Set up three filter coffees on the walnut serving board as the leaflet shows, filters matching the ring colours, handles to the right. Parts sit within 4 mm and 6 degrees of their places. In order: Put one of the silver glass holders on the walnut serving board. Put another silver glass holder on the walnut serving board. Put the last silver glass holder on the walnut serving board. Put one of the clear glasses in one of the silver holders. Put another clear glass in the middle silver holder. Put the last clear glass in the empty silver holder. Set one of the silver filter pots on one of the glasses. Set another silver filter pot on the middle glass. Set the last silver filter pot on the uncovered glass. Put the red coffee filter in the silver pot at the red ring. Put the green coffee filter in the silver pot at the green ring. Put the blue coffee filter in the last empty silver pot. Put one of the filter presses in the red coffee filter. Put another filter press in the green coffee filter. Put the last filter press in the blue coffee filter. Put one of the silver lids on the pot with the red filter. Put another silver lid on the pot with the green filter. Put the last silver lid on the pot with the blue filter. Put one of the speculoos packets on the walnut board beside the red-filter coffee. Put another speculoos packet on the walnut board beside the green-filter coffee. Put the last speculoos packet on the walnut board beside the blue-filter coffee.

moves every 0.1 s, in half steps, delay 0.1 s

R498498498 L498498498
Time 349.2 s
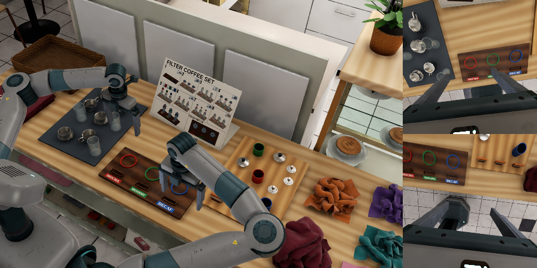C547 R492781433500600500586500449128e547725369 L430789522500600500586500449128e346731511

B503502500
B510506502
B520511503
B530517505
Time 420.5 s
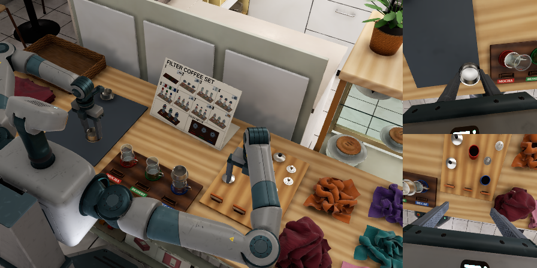C547 R550789451500600500589500454128e547744369 L394815536499600500589501454057e315734563

L606470444
L606470444e630474501
L606474444e629474493
L605476446
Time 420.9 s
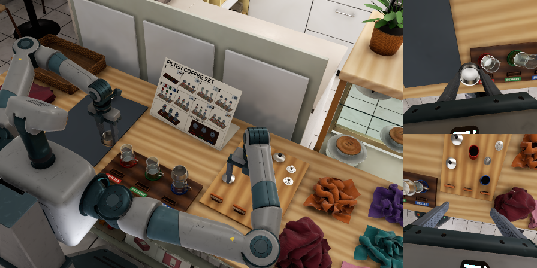C547 R550789451500600500589500454128e547744369 L414810526499600500589501454057e340730565

L606480444
L608480444
L608484442
L608490442
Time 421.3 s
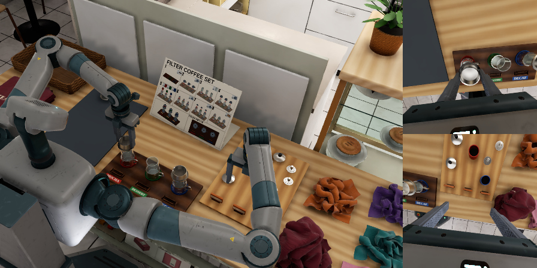C547 R550789450500600500589500454128e547744369 L434806516499600500589501454057e363726561

L606502444
L599510449e605508456
L574522462
L545528476
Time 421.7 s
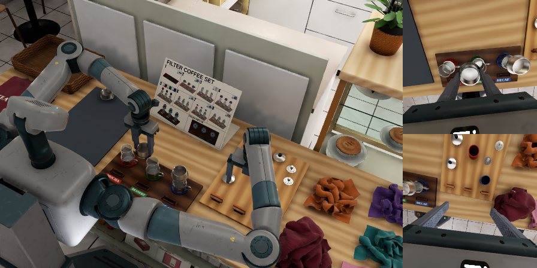C547 R550789450500600500589500454128e547744369 L453806506499600500589501454057e384726554

L518522489
hold
hold
hold
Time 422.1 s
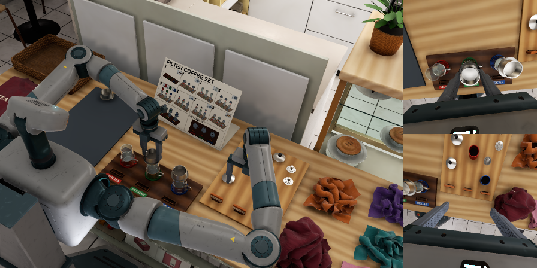C547 R550789451500600500589500454128e547744369 L459810503500600500589500454057e391729551

hold
hold
hold
L496498501
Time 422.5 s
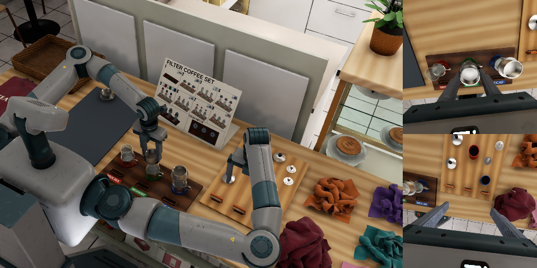C547 R550789450500600500589500454128e547744369 L459810503500600500589500454057e390729551

L494498501
hold
hold
hold
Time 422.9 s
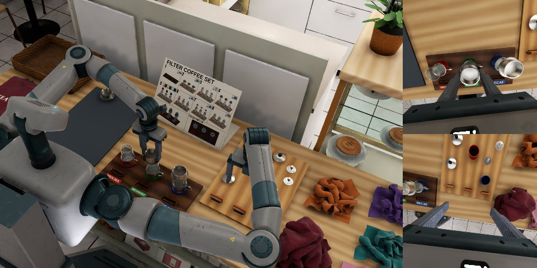C547 R550789450500600500589500454128e547744369 L459810503500600500589500454057e390729552

L498506498
L498514498
L498518500
L498518500
L498516500
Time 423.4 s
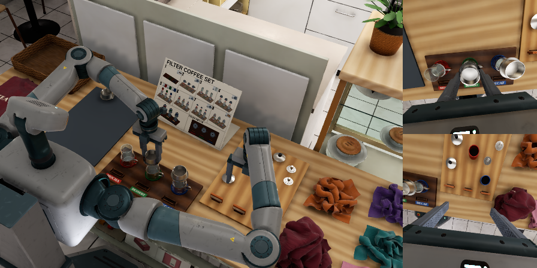C547 R550789450500600500589500454128e547744369 L459812503500600500589500454057e390730552

L496512499
L496508499
L496504499500500500515
hold
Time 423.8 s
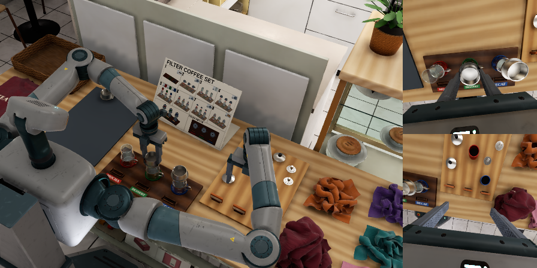C547 R550789450500600500589500454128e547744369 L459815503500600500589500454057e391732552

hold
hold
L498496500
L498482500
L498462500
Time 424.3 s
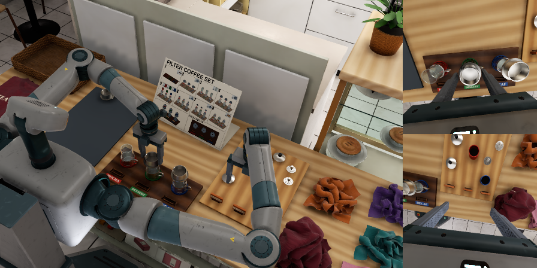C547 R550789450500600500589500454128e547744369 L459815503500600500589500454072e391732552

L492436509
L484422521
L466440555
L448470584e421484533
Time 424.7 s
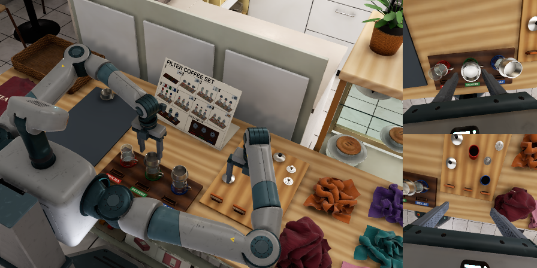C547 R550789450500600500589500454128e547744369 L458806505500600500589500454072e388727552

L437496604500500500500
L433508610500500500508
L433512610
L433514610
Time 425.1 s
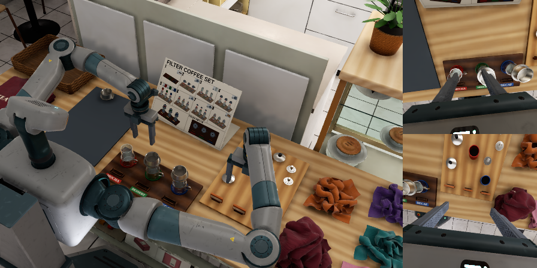C547 R550789451500600500589500454128e547744369 L448803522500600500589500454080e372726559

L433516610
L435516612
L433518610e420518514
L433520610
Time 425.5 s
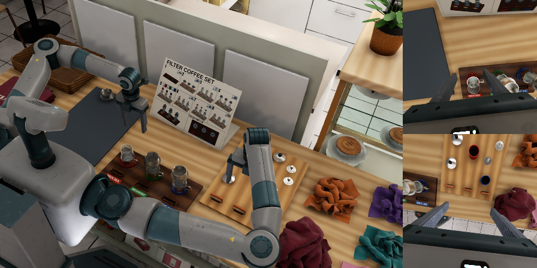C547 R550789450500600500589500454128e547744369 L437806542500600500589500454080e355730564

L433520610
L435520610
L435520610
L435522610e449516501
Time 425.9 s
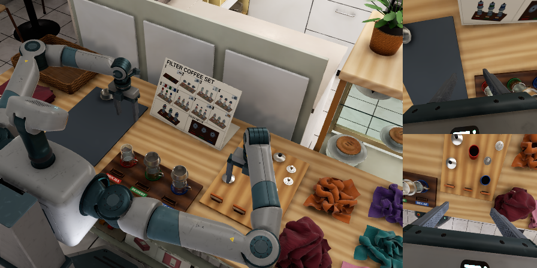C547 R550789450500600500589500454128e547744369 L426810562500600499589500454080e341734565

L433524610
L433522610
L434524608
L435524610
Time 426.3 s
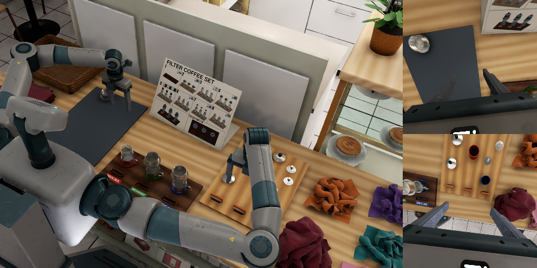C547 R550789450500600500589500454128e547744369 L414814582500600499589500454080e331737565

L435526610
L436526608e488520500
L436528608e500520502
L436530608e504524501
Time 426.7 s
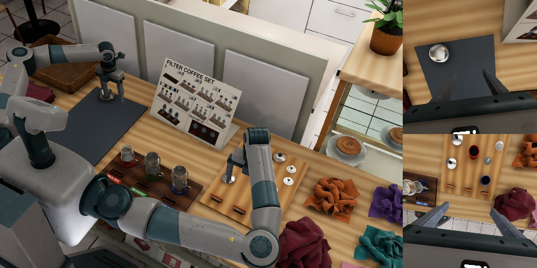C547 R550789451500600500589500454128e547744369 L403819602500600499589499454080e326742565

L438534607e518526503
L442534599
L456534575
L471528550
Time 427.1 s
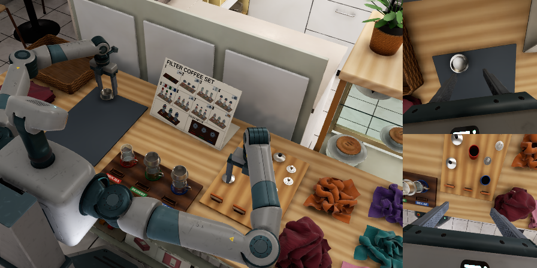C547 R550789451500600500589500454128e547744368 L392825621500600499589499454080e328746566

L485516526
hold
hold
hold
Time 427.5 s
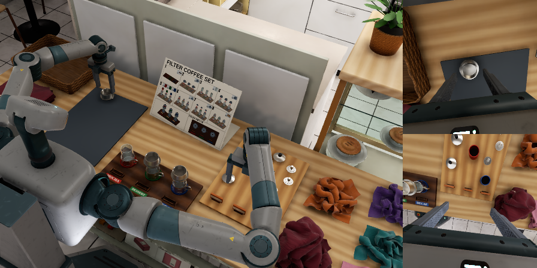C547 R550789451500600500589500454128e547744368 L388829628500600499589500454080e330749566

L498500498
hold
L498508500
L497520504
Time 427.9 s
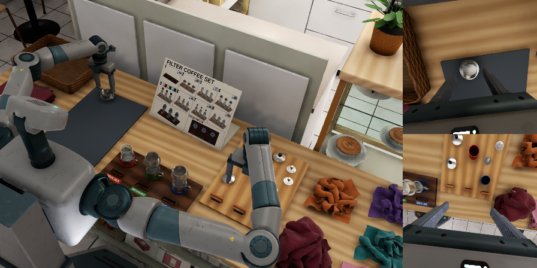C547 R550789451500600500589500454128e547744368 L388829627500600500589500454080e330749566

L499534506
L499542504
L498536500
L498524498
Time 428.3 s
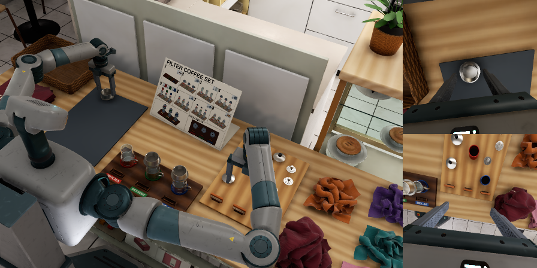C547 R550789451500600500589500454128e547744368 L388834629500600500589500454080e332752566

hold
L498502500
hold
L498500500500500500475
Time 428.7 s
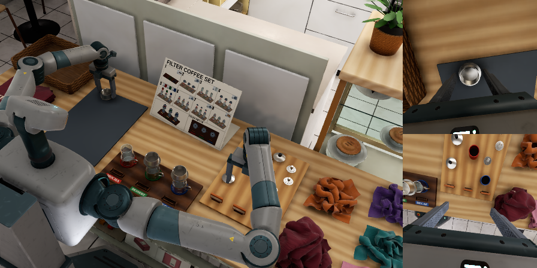C547 R550789450500600500589500454128e547744368 L388838629500600500589500454080e332754566

hold
hold
hold
L499490494
L500478488500500500496
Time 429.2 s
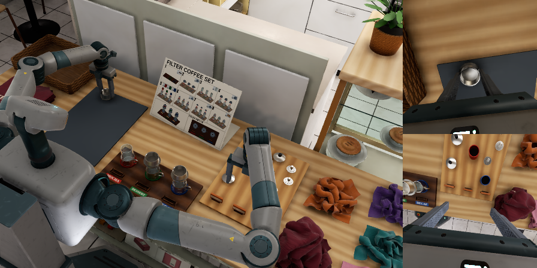C547 R550789451500600500589500454128e547744368 L388838629500600500589500454058e332754566

L510464467
L522454437e472466499
L533452408e464464496
L538454391e465464494
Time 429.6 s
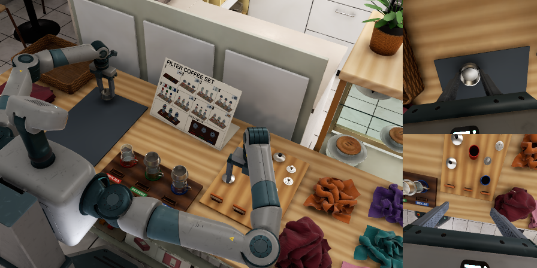C547 R550789451500600500589500454128e547744368 L391832621500600501589501454058e329751566

L541458385e476472496
L541462383e488476498
L541462383e496478499
L542466381e498476498
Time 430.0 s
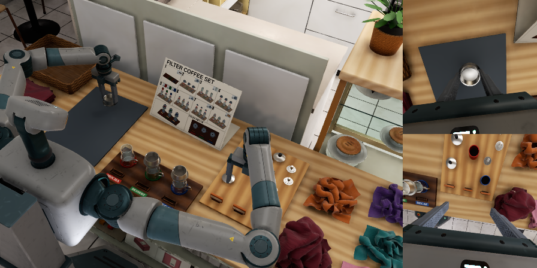C547 R550789451500600500589500454128e547744369 L399825602500600501589501454058e323744565

L542468381
L544468382
L544468380
L544468380
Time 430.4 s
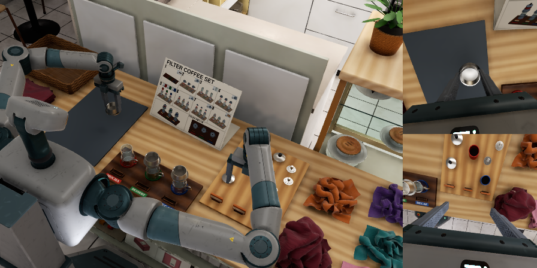C547 R550789450500600500589500454128e547744369 L407819581500600501589501454058e323740565

L542470380
L542472381e546474502
L542474381
L544474382
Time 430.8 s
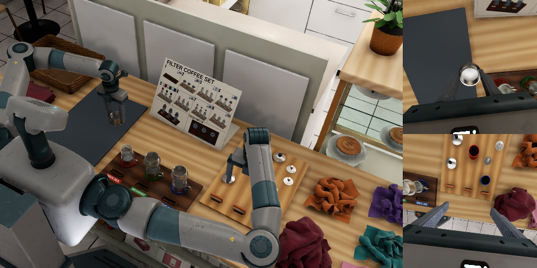C547 R550789451500600500589500454128e547744369 L415814560500600501589500454058e329736565

L544476380
L542478381
L542480381
L541484383
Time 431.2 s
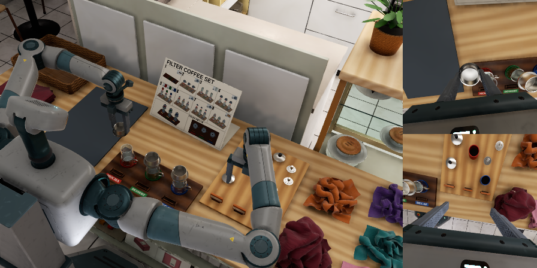C547 R550789450500600500589500454128e547744369 L423810538500600501589501454058e341732565

L536492399
L526502423
L514506454
L504506478
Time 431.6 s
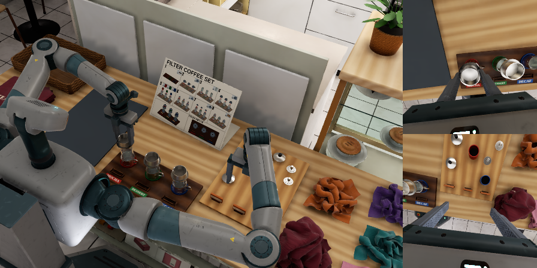C547 R550789450500600500589500454128e547744369 L429809522499600500589501454058e355730563

hold
hold
hold
hold
L498506500e504498499
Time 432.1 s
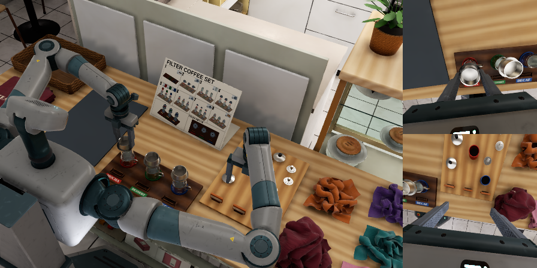C547 R550789451500600500589500454128e547744369 L430810520500600500589500454058e357731563

L498514500
L500518500
L498518500
L498516500
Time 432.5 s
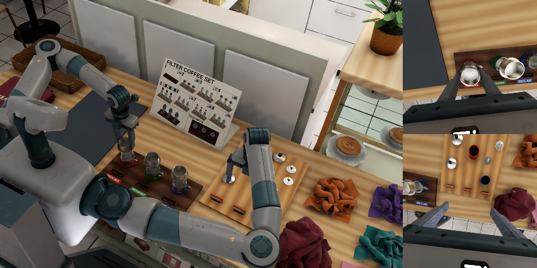C547 R550789450500600500589500454128e547744369 L430812520500600500589500454058e358731563

L496514499
hold
L498504500500500498514
hold
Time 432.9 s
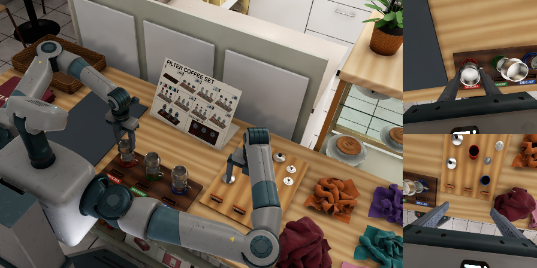C547 R550789450500600500589500454128e547744369 L430815520500600500589500454058e358733564

hold
hold
L496496497
L496484497
L496464499
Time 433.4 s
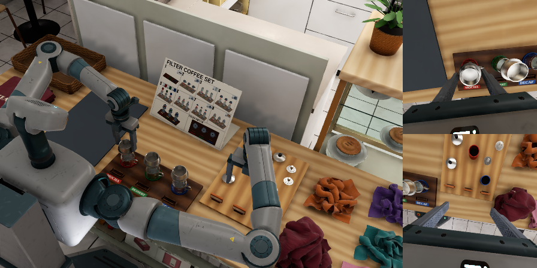C547 R550789450500600500589500454128e547744369 L430815520500600500589500454072e358733564

L487432504
L472410511
L441410522
L415426533
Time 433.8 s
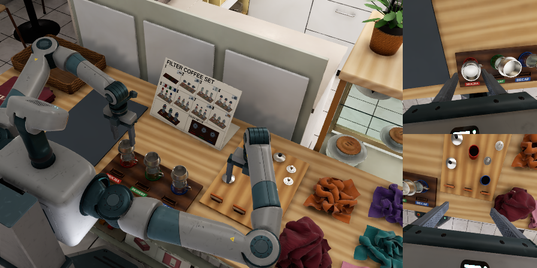C547 R550789451500600500589500454128e547744369 L428805521501600500589499454072e354727563

L395444542
L386456547500500502540e371484493
L384464548500500502540
L382470548500500502540
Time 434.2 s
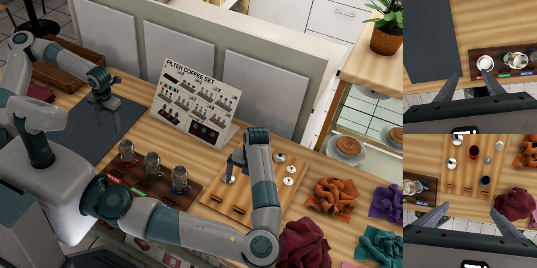C547 R549789451500600500589500454128e547744369 L412794528501600500589499454080e333722563

L380476547500500502518
L379480549
L379482549
L379484549e370520452
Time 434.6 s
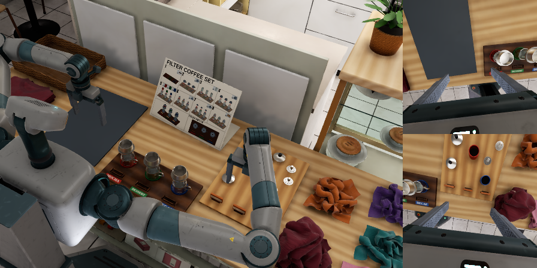C547 R550789450500600500589500454128e547744369 L391789537501600500589499454128e308724559

L379486549
L379490549
L379492549
L379496549
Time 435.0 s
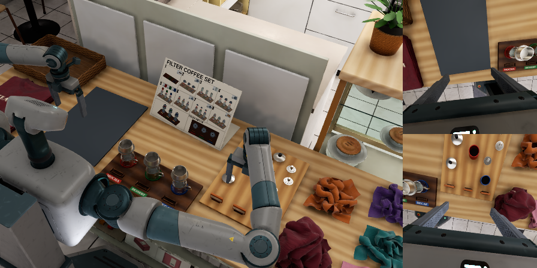C547 R550789450500600500589500454128e547744369 L369787546501600500589499454128e284729549

L381500550
L388506547
L412512535
L441518524
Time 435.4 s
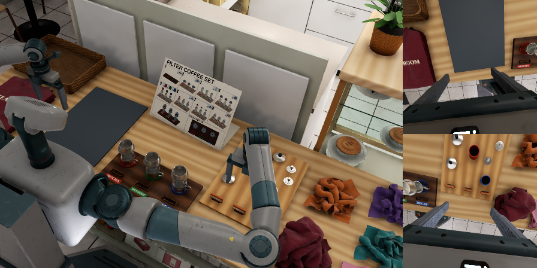C547 R549789451500600500589500454128e547744369 L348787555501600499589499454128e267736537

L469514513
hold
hold
hold
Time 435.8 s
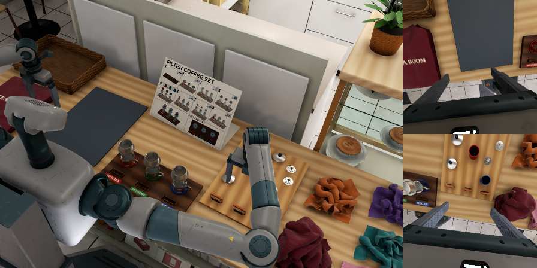C547 R549789451500600500589500454128e547744369 L341789558500600499589499454128e262739532

L498498498
hold
hold
L501498496
hold
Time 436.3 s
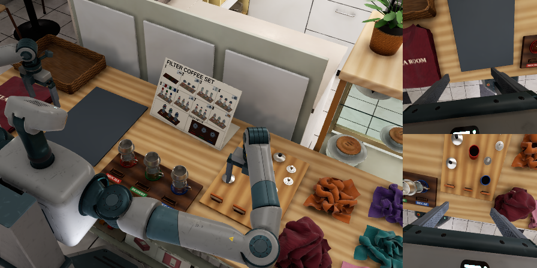C547 R549789451500600500589500454128e547744369 L341789558500600500589500454128e262739532

hold
hold
hold
B500498500
B501490500
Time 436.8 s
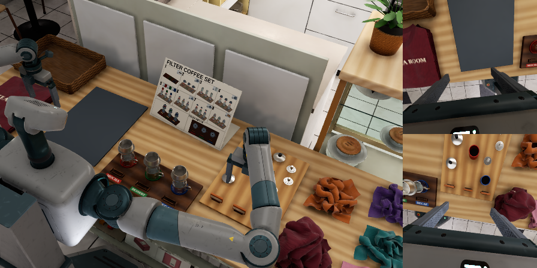C547 R549789451500600500589500454128e547744369 L341789558500600500589500454128e262739532

B501479500
B502469500
B503459500
B503451501
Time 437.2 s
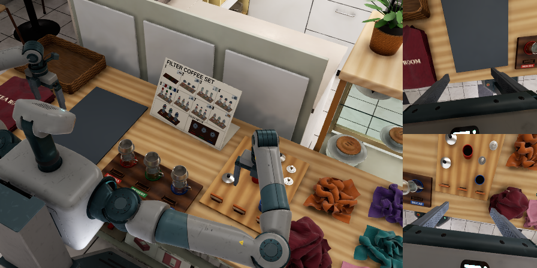C547 R559788447500600500589500454128e555744365 L350790554500600500589500454128e269739529

B503444501
B504440500
B504436500
B504435501
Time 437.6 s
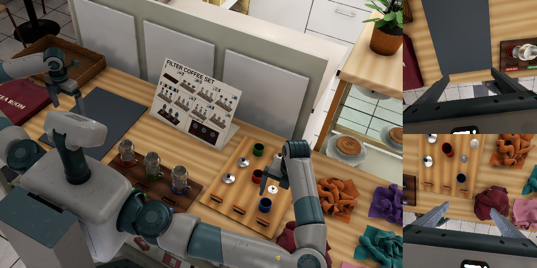C547 R582789436500600500589500454128e577744356 L373789543500600500589500454128e291739519

B504435501
B504437500
B504441500
B503447500
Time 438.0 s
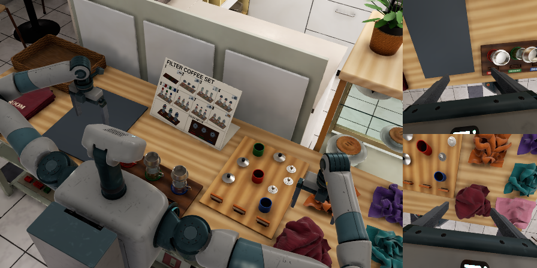C547 R608789425500600500589500454128e603744345 L400789532500600500589500454128e317739507

B503454500
B503462500
B502472501
B501483500
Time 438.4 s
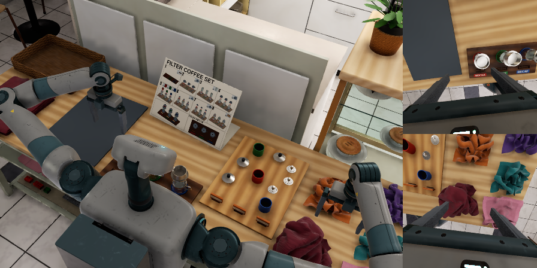C547 R626789417499600500589501454128e622744336 L417789524500600500589500454128e336739499

hold
hold
hold
hold
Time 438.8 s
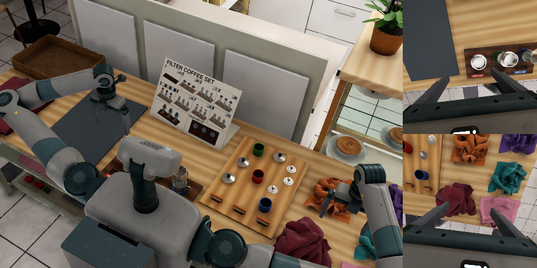C547 R628789417500600500589500454128e626744335 L419789523500600500589500454128e340739497

hold
hold
hold
hold
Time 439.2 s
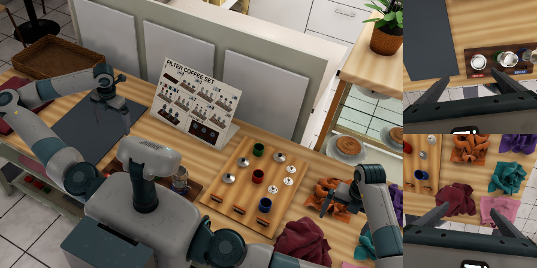C547 R628789416500600500589500454128e626744335 L419789523500600500589500454128e340739497

hold
R490494510500500500460
R481494527500500500460
R462502554500500498463
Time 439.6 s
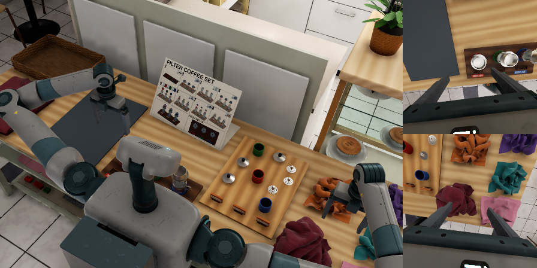C547 R627788417500600500589500454092e626744335 L419789523500600500589500454128e340739497

R447514578
R434524594
R432532597
R429536599e515490608
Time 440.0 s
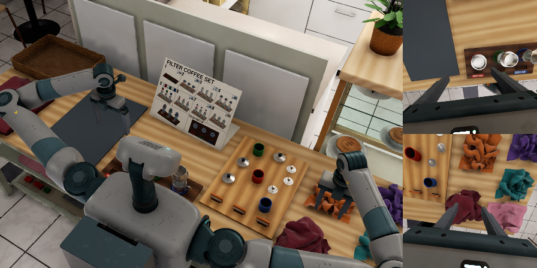C547 R618791432501600499589499454070e629742347 L419789523500600500589500454128e340739497

R432538597e509488607
R432540597
R434540598
R432542597
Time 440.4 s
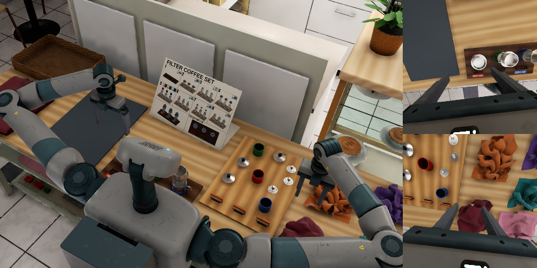C547 R606799449501600499589499454070e631740367 L419789523500600500589500454128e340740497

R432544595
R434546596
R434546596
R434546596
